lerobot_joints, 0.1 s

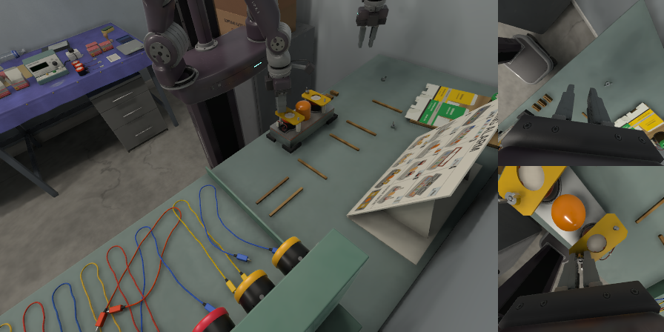R joints -41 14 36 105 0 25 165, 307 28 112, 0 0 -100, 83 -56 0, 13. L joints 51 20 29 93 0 38 -101, 309 492 150, 0 0 -100, 77 64 0, 27. Torso joints 766. Base. Camera 807 -448 618, -56 34 -75, 64 76 -13
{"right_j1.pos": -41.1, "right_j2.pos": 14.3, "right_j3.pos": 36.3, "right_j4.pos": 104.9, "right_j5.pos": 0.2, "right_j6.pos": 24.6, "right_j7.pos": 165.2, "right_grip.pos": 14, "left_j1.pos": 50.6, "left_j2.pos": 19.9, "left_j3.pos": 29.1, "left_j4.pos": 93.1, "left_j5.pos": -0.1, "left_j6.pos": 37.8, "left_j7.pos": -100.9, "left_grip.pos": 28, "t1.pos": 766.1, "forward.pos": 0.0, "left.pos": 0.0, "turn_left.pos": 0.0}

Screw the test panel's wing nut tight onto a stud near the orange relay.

{"right_j1.pos": -41.1, "right_j2.pos": 14.4, "right_j3.pos": 36.0, "right_j4.pos": 104.7, "right_j5.pos": 0.2, "right_j6.pos": 25.0, "right_j7.pos": 165.2, "right_grip.pos": 41, "left_j1.pos": 50.6, "left_j2.pos": 19.9, "left_j3.pos": 29.1, "left_j4.pos": 93.1, "left_j5.pos": -0.1, "left_j6.pos": 37.8, "left_j7.pos": -100.9, "left_grip.pos": 28, "t1.pos": 766.2, "forward.pos": 0.1, "left.pos": -0.2, "turn_left.pos": 0.0}
